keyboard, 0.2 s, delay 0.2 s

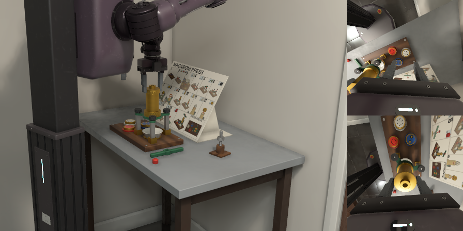R -78 405 1715, 0 100 0, 86 0 51, 59. L -208 387 1870, 0 100 -1, -7 1 100, 47. Base. Camera 630, 0 29 96, 100 -2 0

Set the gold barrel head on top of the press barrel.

R> a1 e7 z10
